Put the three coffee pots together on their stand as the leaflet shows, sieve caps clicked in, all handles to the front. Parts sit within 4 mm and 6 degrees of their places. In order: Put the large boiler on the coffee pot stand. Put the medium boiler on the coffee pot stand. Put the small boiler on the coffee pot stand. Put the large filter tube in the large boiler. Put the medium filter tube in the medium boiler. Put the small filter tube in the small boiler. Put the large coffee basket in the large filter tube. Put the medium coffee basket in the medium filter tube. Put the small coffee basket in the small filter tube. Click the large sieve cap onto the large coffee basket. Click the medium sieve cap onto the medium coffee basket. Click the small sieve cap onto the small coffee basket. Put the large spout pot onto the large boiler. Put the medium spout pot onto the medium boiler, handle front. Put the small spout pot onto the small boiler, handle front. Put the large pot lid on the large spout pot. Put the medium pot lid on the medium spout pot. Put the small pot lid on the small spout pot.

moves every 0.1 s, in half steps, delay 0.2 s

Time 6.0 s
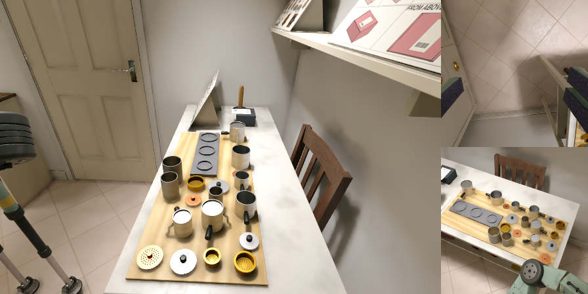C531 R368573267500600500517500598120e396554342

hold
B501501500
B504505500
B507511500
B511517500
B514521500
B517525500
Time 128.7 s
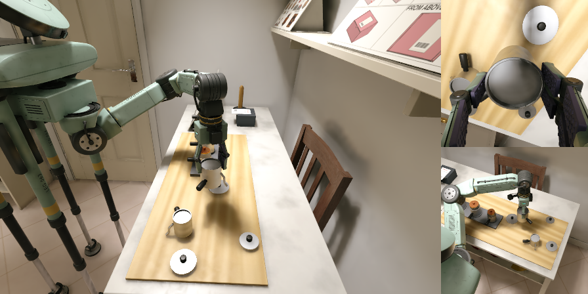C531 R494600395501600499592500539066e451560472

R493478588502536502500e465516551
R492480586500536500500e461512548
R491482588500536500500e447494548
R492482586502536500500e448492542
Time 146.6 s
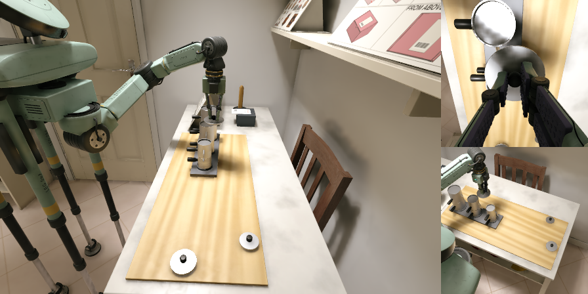C531 R494585461500600499600500498015e420559500

R484488609e462508520
R484492607e467508517
R484496607e465498512
R487502599e466492508
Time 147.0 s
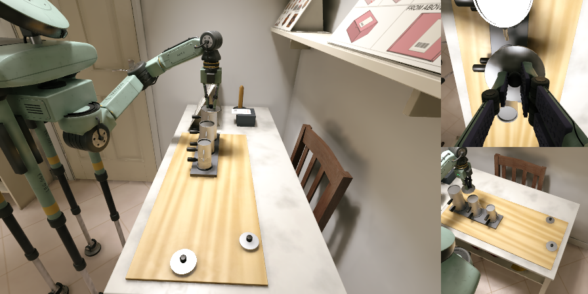C531 R491582482500600499600500498015e413560503

R487510587e470492507
R492522560e476504508
R497530528e487512508
R501520506
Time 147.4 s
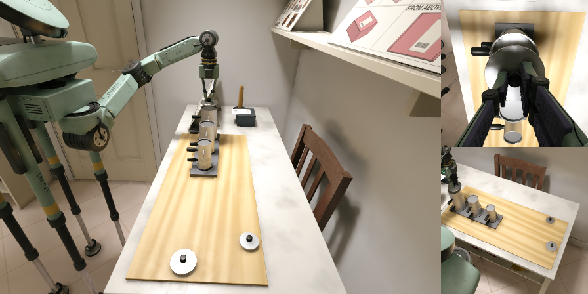C531 R488585503500600499600500498015e405560506

R500508500
hold
hold
R500504500
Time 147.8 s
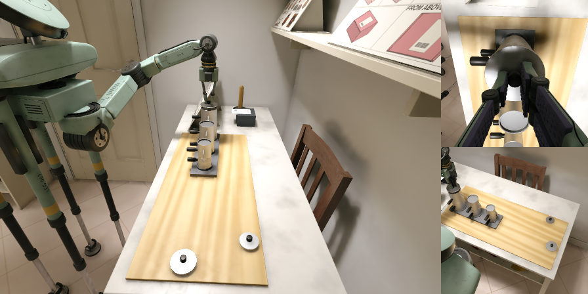C531 R488587504500600500600500498015e405561507

R500508500
R500510500
R500510500
R500512500
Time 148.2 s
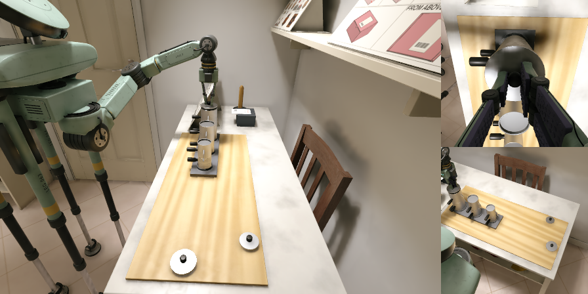C531 R488588504500600500600500498015e404562507

R500512500500500500516
hold
hold
hold
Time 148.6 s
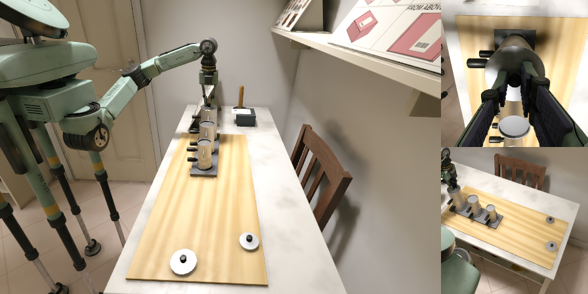C531 R488591504500600500600500498018e404564508

hold
hold
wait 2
R500474486
R499450469500500500513
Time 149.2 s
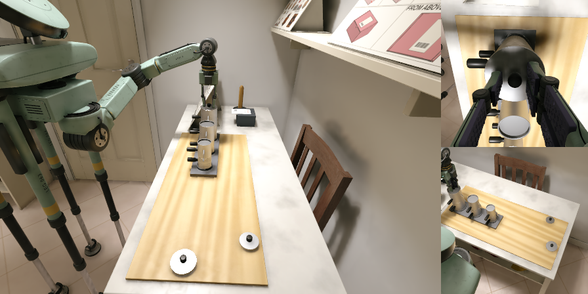C531 R488591504500600500600500498031e404564508

R496456437
R495476410
R493494395
R494504393e512490492
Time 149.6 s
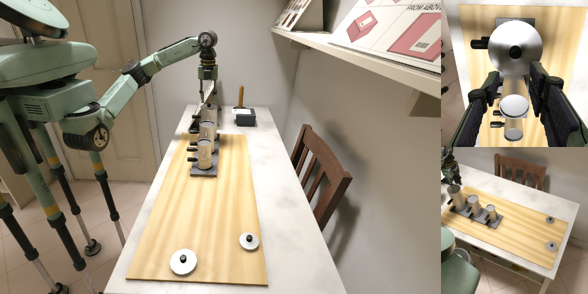C531 R487583494500600500600500498042e406560506

R494510393
R494514391
R496518394
R494522391
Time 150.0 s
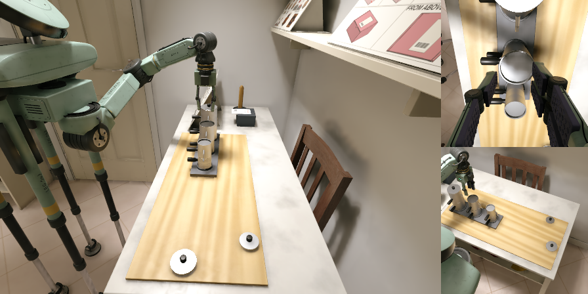C531 R486584468500600501600500498044e410558504

R495522396
R494524393e536490478
R494524393e537484472
R493524395e542486468
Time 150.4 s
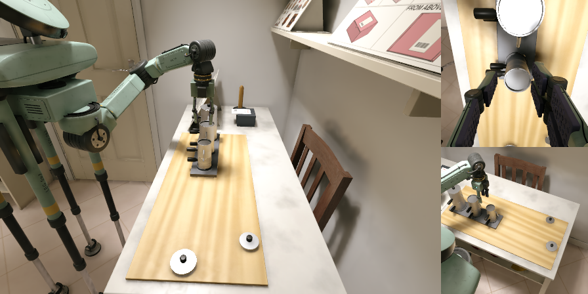C531 R484588448500600501600500498044e416558501

R495524398e546488465
R495526396
R493526395e568514459
R495524396e569516453
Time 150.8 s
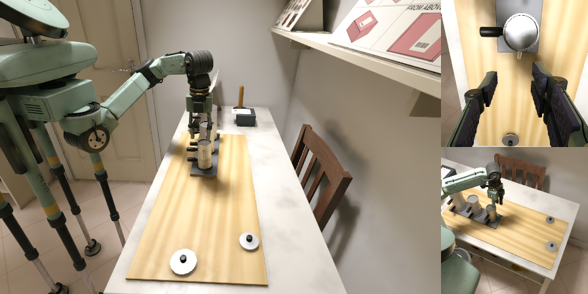C531 R483595423500600501600500498044e429554491

R496526394e566510444
R495526396e569520441
R494526393e568522434
R495526398e554506430
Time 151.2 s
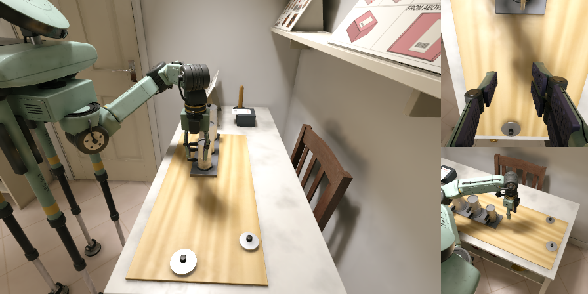C531 R482599403500600501600500498044e440556483

R495526398e547498427
R493526395e548504421
R495528398e552528418
R495530398e549534415
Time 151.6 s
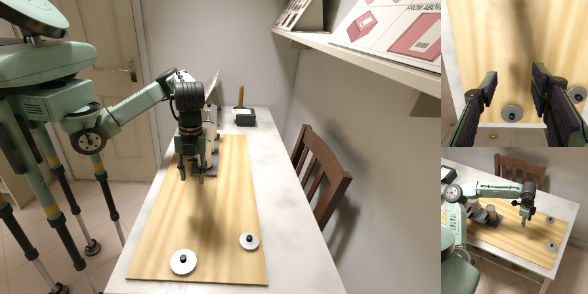C531 R480606377500600501600500498044e455559463

R495532398e537520415
R495534398e527510411
R495538400e523516413
R496540406e518518418
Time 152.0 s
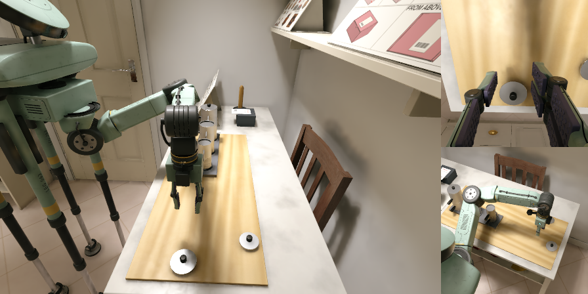C531 R479613355500600501600501498044e464564443

R496544426e511516435
R497544447
R501526472
hold
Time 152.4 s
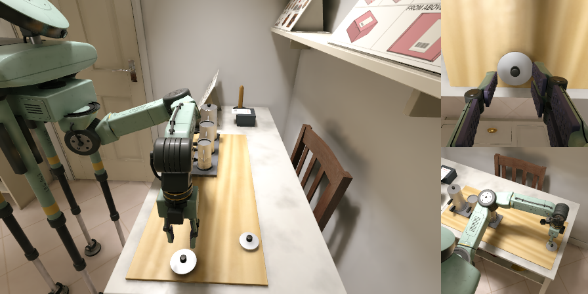C531 R478622338500600501600500498044e467568427

R502500500
hold
R500506500500500500487
R500526502
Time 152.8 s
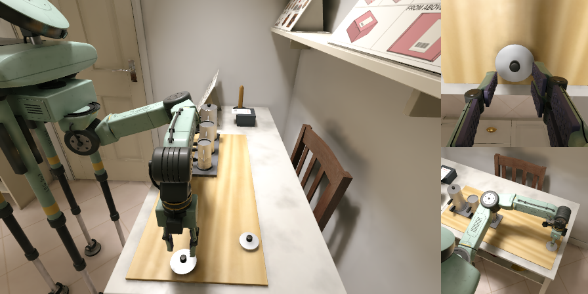C531 R478623337500600500600500498044e467568427

R500550502
R502556500
R500546500500500500492
R500526500e502506502
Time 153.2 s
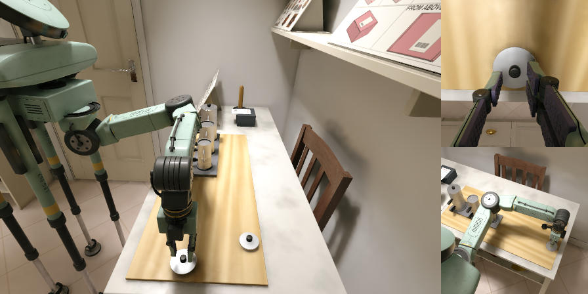C531 R478630337500600500600500498031e468571427

R500512500
R500504500
hold
R500500500
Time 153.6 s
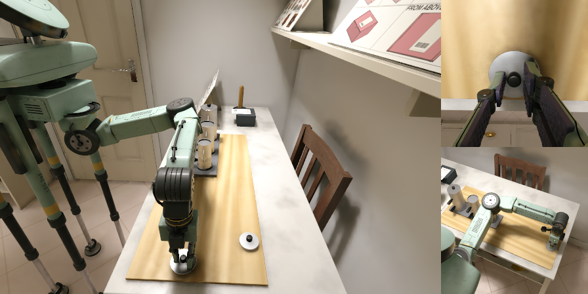C531 R478635337500600500600500498023e469574427

R500498500498500500485
hold
R500500500500500500500
hold
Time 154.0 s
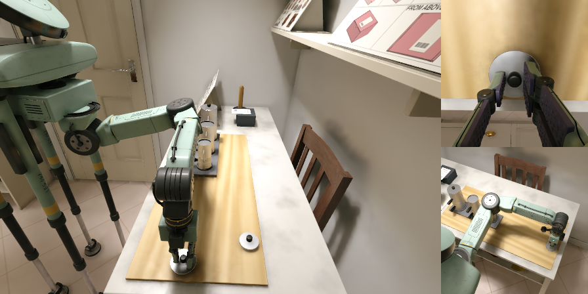C531 R478635337500600500600500498022e469574427

hold
hold
hold
hold
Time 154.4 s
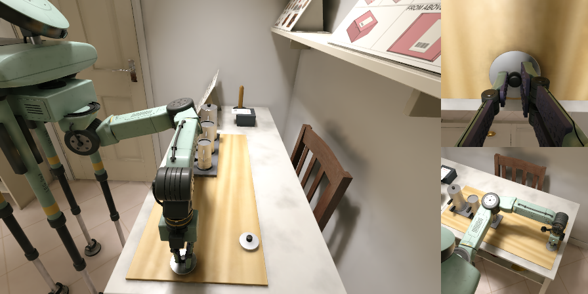C531 R478635337500600500600500498015e469574427

hold
hold
R500476510
R502450525
R503438553e488468549
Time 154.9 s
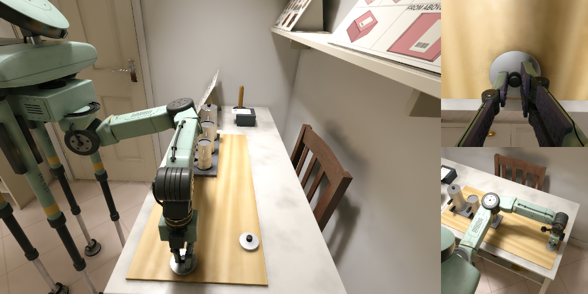C531 R478635337500600500600500498015e469574427

R505442578e484468572
R505448592e480474584
R506452596e478482585
R506458598e474486585
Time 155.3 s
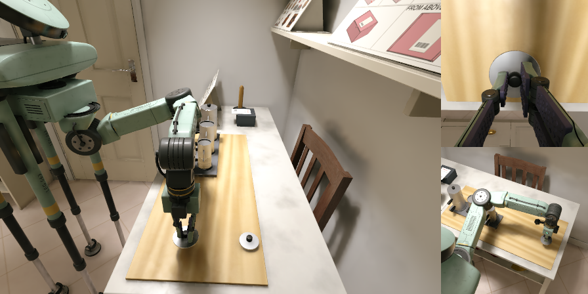C531 R479621353501600499600499498015e465567443

R507460603e467486586
R507462603e463492585
R507464601e460494580
R505466600e457496576
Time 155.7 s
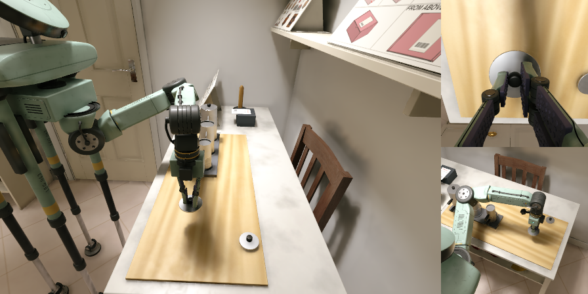C531 R480613372501600499600499498015e461565457

R507466605e453500575
R507466605e452502571
R507468603e453504565
R507468603e449506562
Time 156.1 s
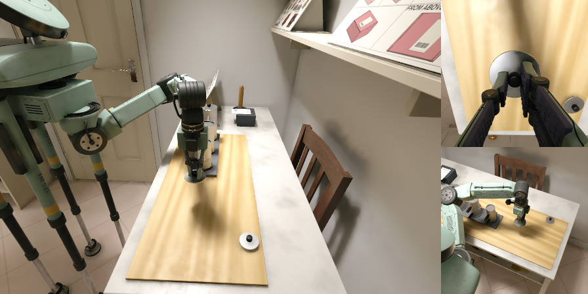C531 R482606394500600499600500498015e451565475

R507470603e448506556
R505470602e447502550
R505470602e434480546
R507470605e432478541
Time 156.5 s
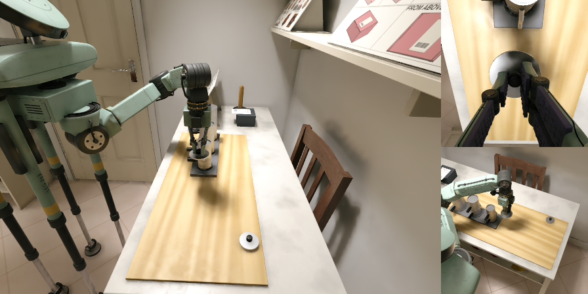C531 R483599416500600499600500498015e440566489

R509470605e445494535
R509472605e442490531
R507476605e439480524
R507478605e445488523
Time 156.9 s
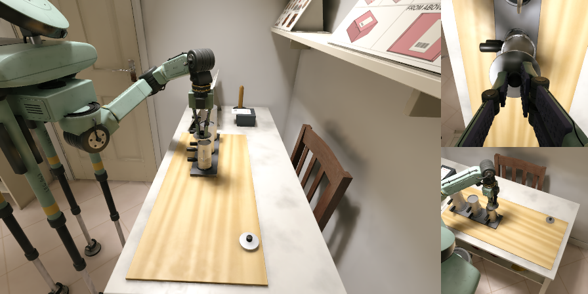C531 R484592439500600499600500498015e426564498

R507484603e460504522
R506496598e459498517
R505510590e455490513
R503522555e472498509
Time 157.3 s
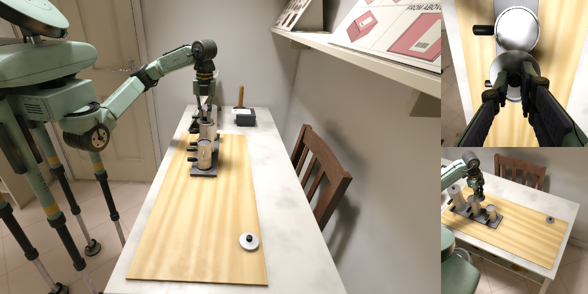C531 R486588461500600499600500498015e415562503

R502530523e486512510
R501522504
R500508500
R500500500
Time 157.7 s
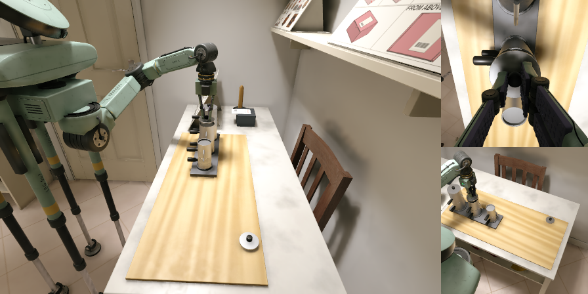C531 R487593471500600500600500498015e409562506

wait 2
R500500500498500498500
R500502500496500497500
R500506500496500499500
R500508500
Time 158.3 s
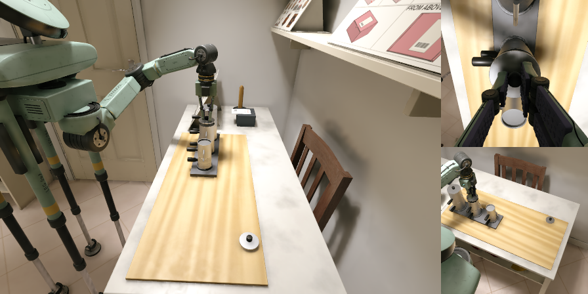C531 R487593472501600499600499498015e408563507

R500510500
R500512500
R500512500
R500510500500500500516
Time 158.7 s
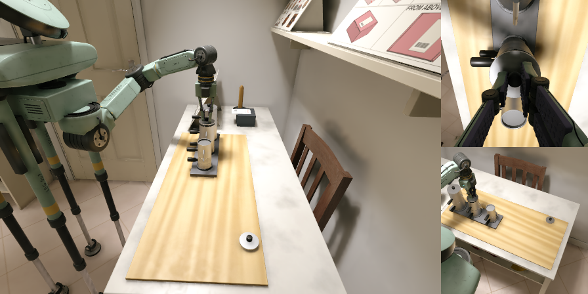C531 R487595472501600498600499498015e408565507

R500506500
hold
hold
hold
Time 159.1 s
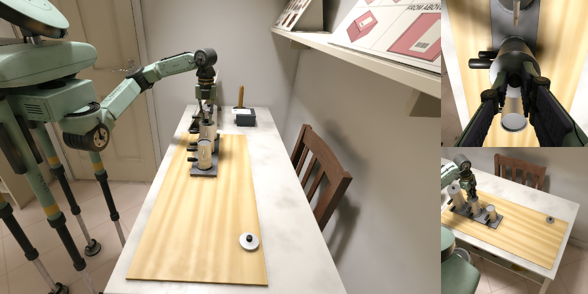C531 R487597472501600498600499498019e408566508

hold
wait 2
R504474487
R509450469500500500513e520466479
R519456436e536460469
